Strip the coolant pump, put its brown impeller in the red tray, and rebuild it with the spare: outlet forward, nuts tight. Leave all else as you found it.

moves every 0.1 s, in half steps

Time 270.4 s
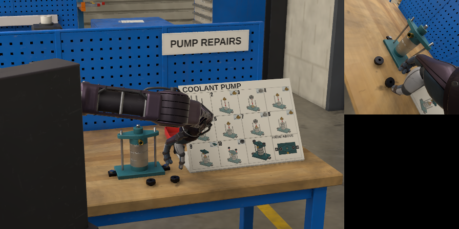C518 R500663637500600500432500574040t513513605i520565605m505566605r492534556l482533550e497596564

R497516499
R498532501
R496542502
R496540502
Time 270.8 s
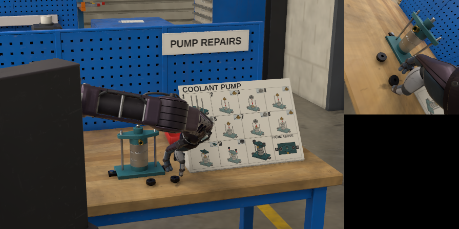C518 R500671638500600500432500573040t513513605i520565605m505566605r492534556l482533550e496600565

R497532499t500507500i500494500m500494500
R497522499t500503500i500499500m500499500
R497516499t500509499i500496499m500496499r500500499l500500499
R497510499t500505500i500495500m500495500r501500500l501500500
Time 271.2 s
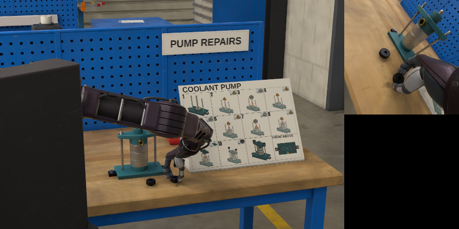C518 R500675638500600500432500574030t513519604i520562605m505562605r492534555l482533550e495604566

Ri500495500m500495500r500500501
R498500501t500497500i500496500m500496500r500500501
Rt500502500i500499500m500499500
R497500499t501511497i500497499m500496498r500500498l500500499
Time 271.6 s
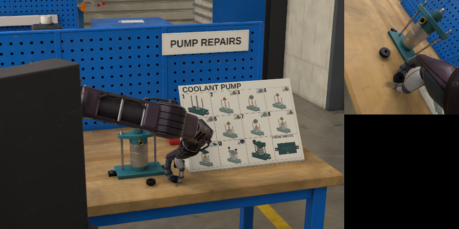C518 R501676638500600500432500574027t513519605i520558605m505558605r492534556l483533550e495604567

Rt501519495i499493498m500494498l500500498
Rt502520494i499491498m500492497r500500497
Rt501518495i499491498m500491497l500500498
Rr500500498l500500498
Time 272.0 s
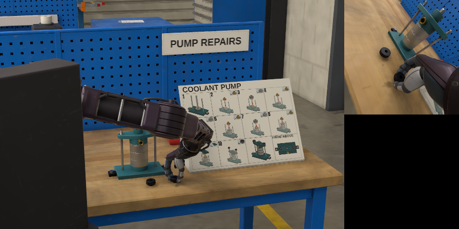C518 R501676637500600500432500574023t513522604i520557605m506558605r492534553l482533548e495604567

Rr500500498
Rr500500498l501500498
R496500502
Rr500500498l500500498
hold
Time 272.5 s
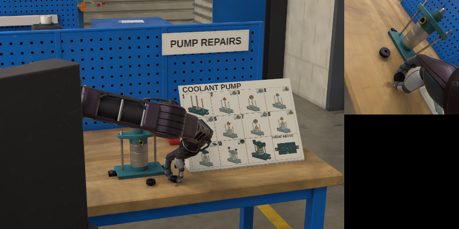C518 R500676638500600500432500574023t513522604i520557605m506558605r492533550l482533545e495604567

hold
R497488499t502518494m499491497r500501498l500501498
R497474499
R496454502e508466498
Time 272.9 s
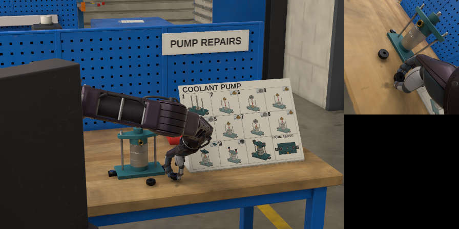C518 R501672638500600500432500574022t513523604i520557605m505558605r492534548l482534543e495603566

R494434506500498500500
R486414516500496500500t502517495i499491497r499501499l500501500
R477404526500494500500
R471400536500492500500
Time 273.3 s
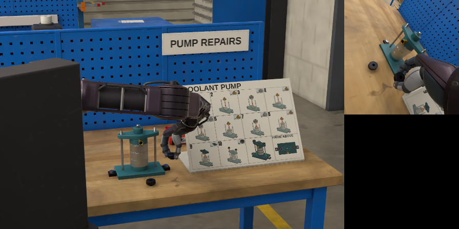C518 R498654642500600500430500571022t513522604i520557605m505558605r491535547l482535543e497592566

R467404540500490500500
R465404546500490500500
R465408546500492500500
R464422548500492500500
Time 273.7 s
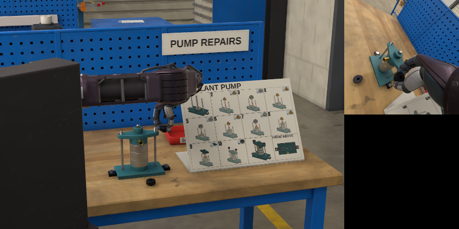C518 R491635651500600500425500567022t513522604i520557605m505558605r491535547l482535543e497583572

R463442549500492500500
R462476547500492500500
R468508542500492500500
R477524528
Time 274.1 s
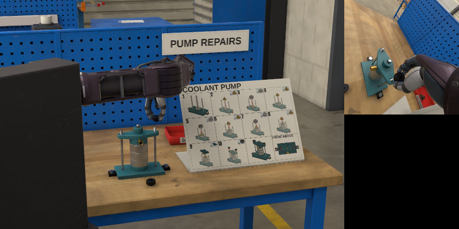C518 R485632661500600500422500562022t513522604i520557605m505558605r491535547l482535543e493582583

R489526513
R494518501
hold
R497500499
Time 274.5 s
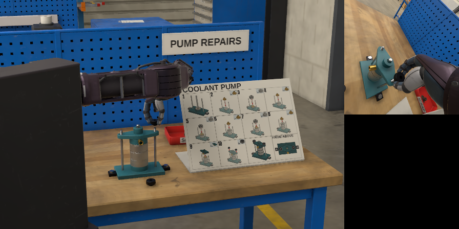C518 R484635662500600500422500562022t513522604i520557605m505558605r491535547l482535543e493583585

hold
R497500499
hold
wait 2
R498502496
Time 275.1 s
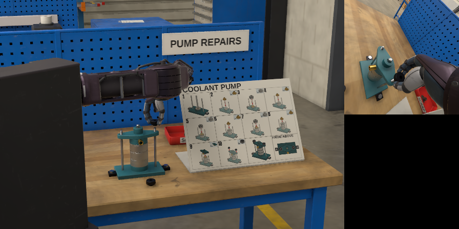C518 R484636662500600500422500562022t513522604i520557605m505558605r491535547l482535543e493583585

R497506495501500502500
R498510496
R497510499
R496506500
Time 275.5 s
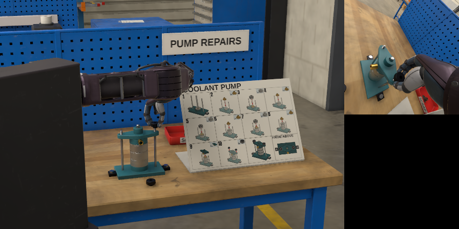C518 R484638661499600500422499562022t513522604i520557605m505558605r491535547l482535543e493584584

hold
hold
hold
R499500498
hold
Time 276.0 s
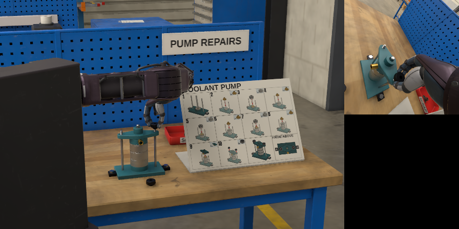C518 R484638661499600500422499562022t513522604i520557605m505558605r491535547l482535543e493584584

hold
hold
R497502499t501520494i498490498m500490497r500501500
R497504499t501521493
R497506499
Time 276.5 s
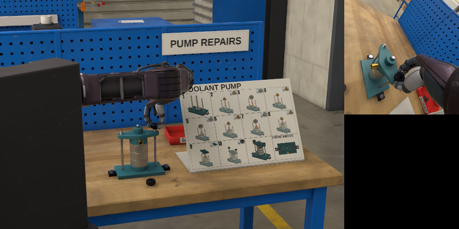C518 R484639661499600500422499562022t513523604i520557605m505558605r491536547l482535543e493584584

R497504499500506500500i499489497m500489496
R497502499499546498500
R499500498499586498500e515438456
R499500498500590500500
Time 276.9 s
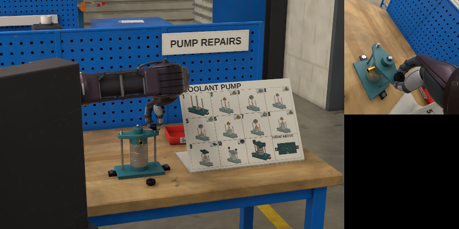C518 R484639661500600500444500583022t512523604i520557605m506558605r491536547l482535543e494579579

R499500498500574500500
R500498500500564500500e480418513
R500498500502560499500e469420528
R499500498502554499500t503519494m499489496e465430532
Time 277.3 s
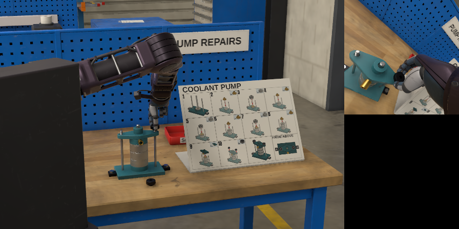C518 R484639661500600500484500599022t512523604i521557605m506559605r491536547l482535543e491562581

R498500496500546500500e472456528
R498500496498544501500
R499500498500546500500
R499500498500550500500
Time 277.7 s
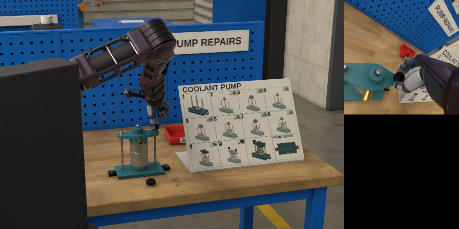C518 R484640661499600500522500597022t513523604i521557605m505558605r491536547l482535543e488557584

R501500497500574500500
R499500498500600500500
R499500498499614498500
R499498498499614498500
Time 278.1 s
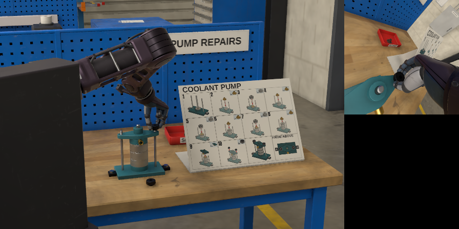C518 R484640661499600501577500564022t514522604i521557605m505558605r491536547l482535543e487563589

R500498496499604498500e463520567
R500500496500592500500e459508563
R500500496499582498500t500519494i498491497m500492497e451498562
R500498496497572499500e446486556
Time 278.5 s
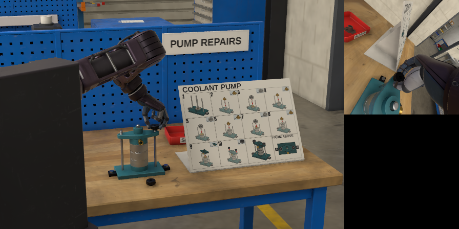C518 R484639662500600501600500501022t514522604i520557605m505557605r491536547l482535543e479565602

R500500496498566501500
R500500496500560500500t499515495i499493498m500494498
R500498496500542500500t500505499i500498500m500498500e457490534
R498498496500514500500t500499500i500501500m500501500e469484519
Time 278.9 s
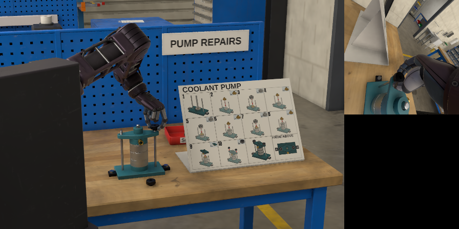C518 R484640662500600500592500461023t514521604i520557605m506557605r491536547l482535543e469562612

R498500496501462502500t500497500i500504500m500503500e471452502
R499498498502414499500t500497500i500504500m500504500
R499496498502390499500e492428468
R499496498500384500500t500498500i500501500m500501500
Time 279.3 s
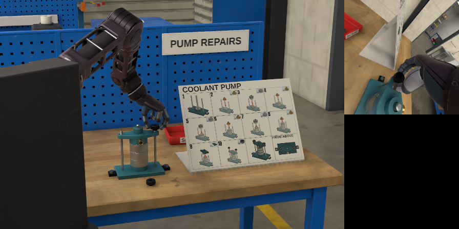C518 R484640662500600501600500507031t514518604i520561605m506561605r491536547l482535543e465550609

R499498498500384500500t499499500r500499504l500500502
R498498501500382500500m499500500r500499503l500498504
R497498499500382500500r500497504l500499503
R498498496500384500500t499500500r500499504l501499504
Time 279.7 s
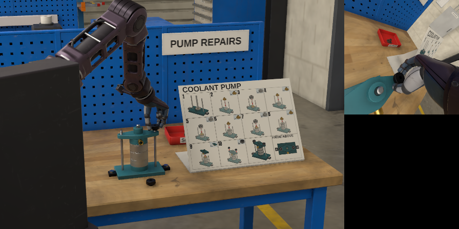C518 R484639662500600500561500579032t513517604i520561605m505561605r491534551l482534546e469543600

R498500496500384500500i500501500r500500504l501499503
R497500499500384500500t499505500i500496500m500495500r500500503l501499503
R498500501502384499500r500500502
R499498503503384501500t500505500m500495500l500500501
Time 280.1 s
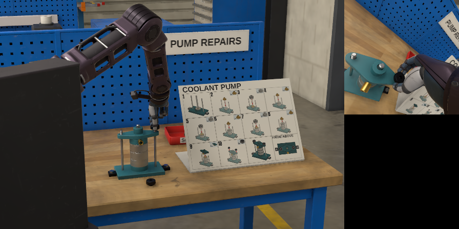C518 R484640661500600500482500598026t513520605i520558605m505559605r492534555l482533550e479549593

R498500501501384502500t500504499i499499500m500499499
R497500499500394500500t501512497i499496499m500496498r500500498l500500499
R496500497500432500500t501520494i499491498m500492497l501500498
R495498498500474500500t501521493i499490497m500490496r500500497
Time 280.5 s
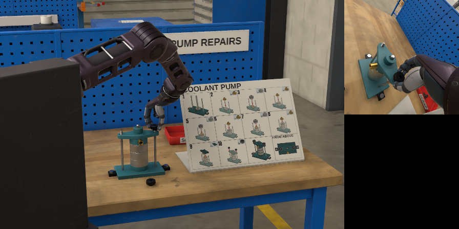C518 R485640662500600501423499563023t513522604i520558605m505558605r492534554l482533549e481560597

R495498498t501521493i498489497m500489496l501500498
Ri498489497r500500498l500500498
Rr500500498l500500498
R496498500500526500500m500490497r500500498l500500498
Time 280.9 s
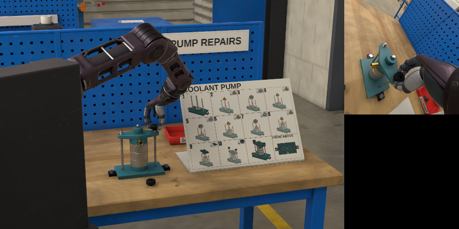C518 R484640661500600501421499562022t513522604i520557605m505557605r492533552l482533547e481561598

R496498500500570500500
R496498500500602500500t502522493r500500498l500501498
R497498499500614500500
R498498501500616500500
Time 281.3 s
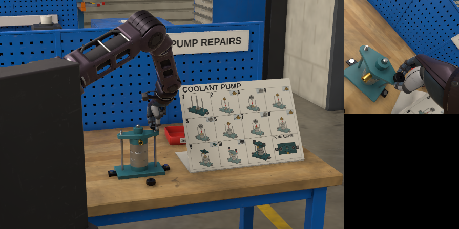C518 R484640661500600500472500596022t511522604i520556605m505557605r492533549l482534544e480550593

R498498501500618500500t504521494i499492498r500501498l500501499
R498498501500616500500t504519494m500491497l500501499
R498498501500614500500i499493498m500492497e436476554
R498498501500614500500t503518495r500501499
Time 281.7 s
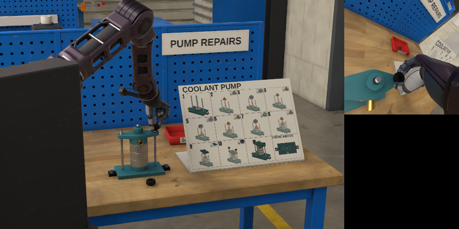C518 R484640661499600500553500585022t512522604i520556605m506557605r492534548l482535543e471543599

R498498501500616500500t503517495m499493497
R498498501500616500500r500501500
R498500501500616500500t503516495i499494498r500501500
R498500501500614500500t503518494i498493498m500492497
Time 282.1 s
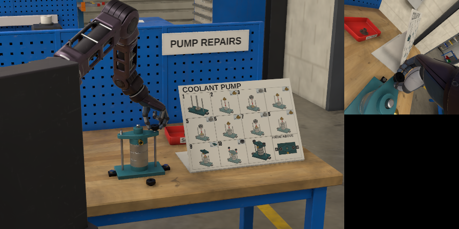C518 R484640662500600501598500518022t512522604i520556605m505557605r492535547l482535543e463547609

R499498498498606501500t504521493i498491498m500491497e489558540
R499498498499584503500t502511498i499495499m500495499e478544536
R499498498500550500500t499500500i500499500m500499500
R499498498502496499500t499497500i500502500m500502500e488496507
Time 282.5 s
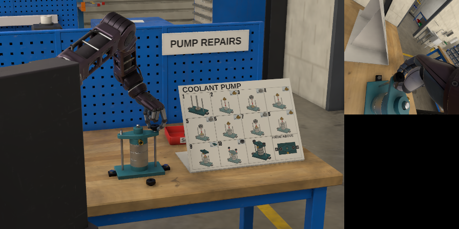C518 R484640662500600500591500459023t512521604i520557605m505557605r492536547l482535543e460555616

R500500500502436499500t500496500i500504500m500504500e493462486
R500498500502398499500
R499496498500386500500i500501500m500502500
R499496498500384500500t500499500r500500501l500499502
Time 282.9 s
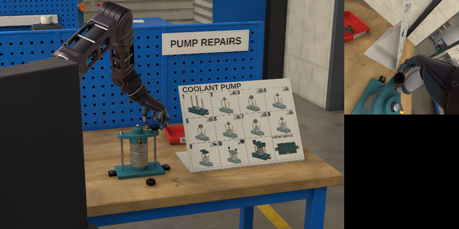C518 R484640662500600501598500518031t512518604i520561605m505561605r492536547l482535543e459546611

R497498499500384500500i500501500r500500503l500499503
R496500497500386500500i500501500r500499503
R498500496500384500500t501500500r500497504l501498503
R498500496500382500500m501501500r500498503l501499503
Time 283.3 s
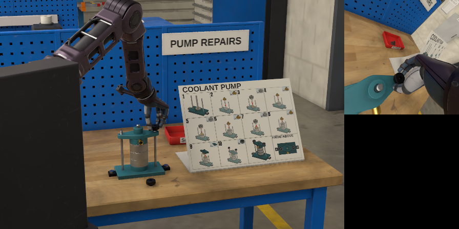C518 R484640662500600500553500585031t512517604i520561605m505561605r492534551l482533546e468542601

R499500498502384499500r500499503l501499502
R500500500502386499500t500505500i500495500m501495500r500501503l500500503
R498500501500386500500m500495500l500500502
R498500501500384500500t500505500i500495500m500495500
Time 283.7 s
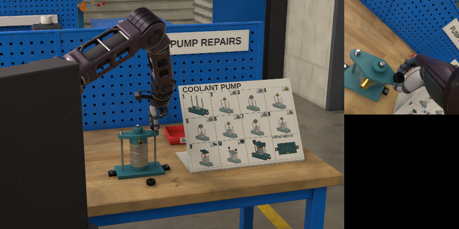C518 R484640662500600500472500596026t513520605i520558605m506558605r492534555l482532550e481551592

R497500499500386500500t500505499i499499499m500499499
R497498499t501513497i499495499m500496498r500500498l500500498
R497498499501524502500t501521493i498491497m499492496
R495498498501590502500i499489497m499491497r500500498l501500498
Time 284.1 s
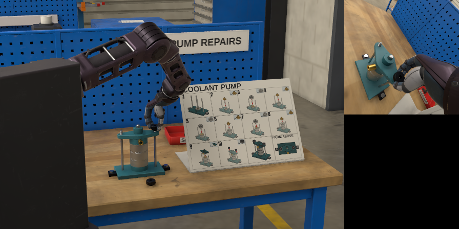C518 R485640662500600500436500577023t513521604i520557605m505557604r492534553l482533549e483558594

R495496498500616500500t501522493i498489497m500491497r500500498l501501498
R496496502498616501500r500500498
R496498502500616500500i498489497m500490497r499500498l500500498
R498498501500616500500t504521493r499500498l500500498
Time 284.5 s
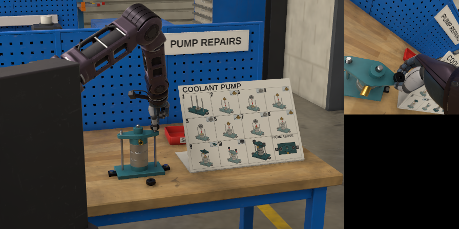C518 R484640662499600500514500599022t511522604i520556605m505556605r492534551l483533547e476546594

R498496501500616500500e408466569
R498496501500618500500t504520493i499491497m500492497r500501498l500500498
R498498501500616500500t503519494i499491498r500501498
R498498501500616500500i499492498m500494498r500501498l500501498
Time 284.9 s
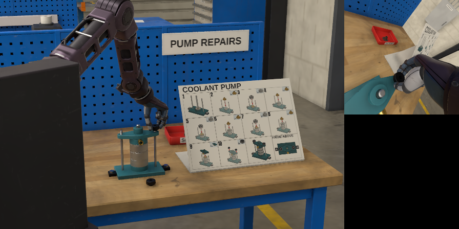C518 R484640662499600500583500556022t512521604i521556605m505556605r492535549l482533544e457541609

R498498501500616500500t503518495
R497498499500614500500i498493498r500501499
R497498499498606501500t504516496i498494498m500494498r500501499l500501499
R497498499499584503500t502508498i499497499m500497499
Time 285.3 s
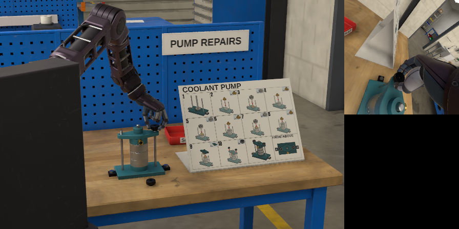C518 R484640662500600500598500479022t512521604i520557605m505556605r492536547l482534543e454550616

R497498499501550502500t499500500i501499500m500499500r500499500l500499500
R499498498502496499500t499497500i501501500m500502500r500499501l500499501
R499498498502438499500t500496500i500503500m500504500
R500498500500398500500t500496500i500504500
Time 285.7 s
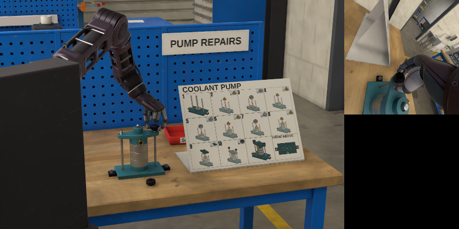C518 R484640662500600501597500477027t511518604i521558605m505559605r492535548l481534543e454550616

R500498500500384500500i500503500e495448473
R499498498502386499500t501499500i500501500r500500502l501499502
R496498497500386500500i499501500r500500503l501499504e530472463
R495498496498390501500r500499503
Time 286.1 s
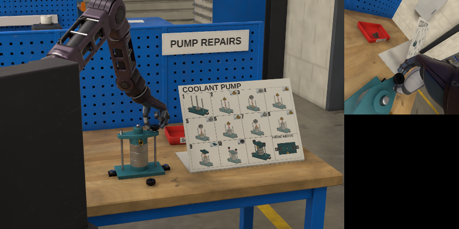C518 R484640662500600501588499547032t511516604i521561605m505561605r492535549l482533545e456541610

R498500496500388500500r500500502l500500503
R501500497502384499500r500500502l500500502
R499502498502384499500r500500502
R497500499500384500500t501505500i500495500m500495500r500499504l500500502
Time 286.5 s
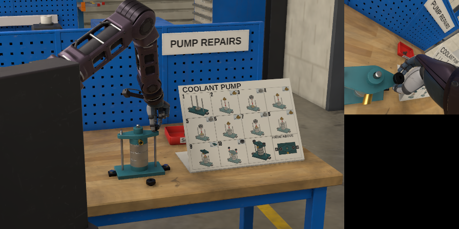C518 R484640662500600500515500599032t512516604i520562605m505561605r492534553l482533549e476546595

R497500499500384500500
R500500500502384499500t501505500i500495500m500495500r500500502
R500500500502386499500i500499500m500499500
R497498499500406500500t500511497i499496499m500496498r500500498l501500499
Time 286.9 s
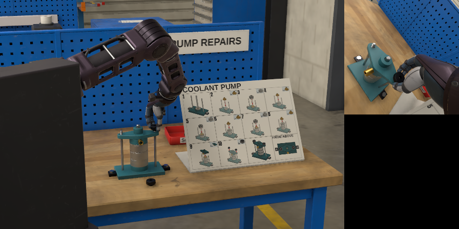C518 R484640662500600501437499578025t513520605i520558606m505557606r492534556l482533550e484559593

R496498497498450501500t501519494i499491497m500492496l501500498
Rt501521493i498489497m500491496r500500497
Rt501521493i499488496m500490496l501500498
Ri498488497r500500498l501500498
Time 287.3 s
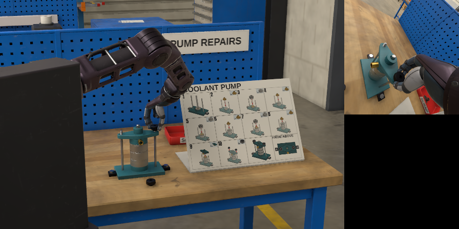C518 R484640662499600500421499562022t513522604i520557605m505557605r492534553l483533548e484563595

R495496498500506500500r500500498
R496496500500542500500r500500498l500500498
R496498500500584500500
R497496499500610500500m500491497r500500498l500500498
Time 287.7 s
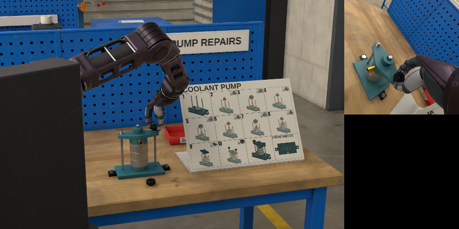C518 R484640662499600500435500576022t512521604i520556605m505556604r492534551l483533546e484558592

R497496499500616500500
R497498499500616500500t503520494i499490497r500500498l500501498
R497498499500616500500t503519494i499491497m500491497r500501498
R498496501500616500500t503518495m500492497
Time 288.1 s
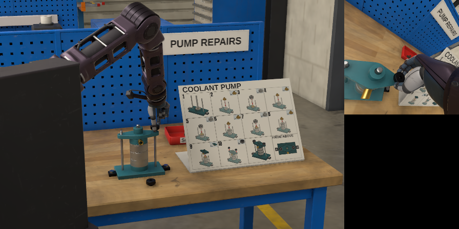C518 R484640661499600500522500597022t511522604i520556605m505556605r492534548l482534544e475545596

R498496501499616498500t503517495l500501499
R498496501499612498500t503516496i499492498r499501499e388486580
R498498501501606497500t503517495m500493498e419506561
R498498501502608499500
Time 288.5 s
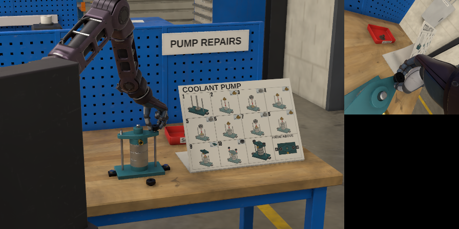C518 R484640662500600501586499551022t511521604i521556605m505556605r491535547l482535543e455542610

R500498500501612502500
R497498499499610503500
R497498499499604503500t504514496i498494498m500494497r500501500
R497498499499576503500t501506499i499497499m500497499
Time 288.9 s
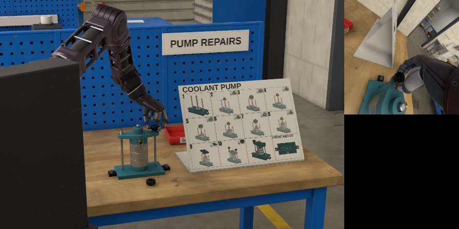C518 R484640662500600500597500475022t511521604i521556605m505557605r491535547l482535543e454551617

R497498499500540500500t499499500i500499500m500501500r500499500
R499498498500484500500t499497500i500502500m500502500r500499500e495494498
R500498500500428500500t500495500i500504500m500504500
R500496500502392499500
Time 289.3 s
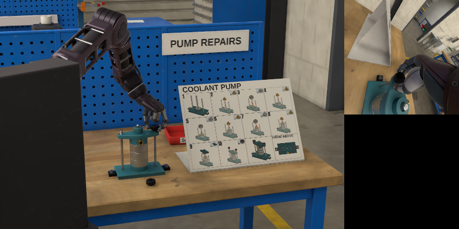C518 R484640662500600500598500480028t511518604i521559605m505559605r492535547l482535543e454550616

R499496498502384499500t500498500
R499498498502388499500t501500500r500500503l500498502
R499498498500390500500r500499503l500499504e537478462
R496498497498392501500i499500500r500499506
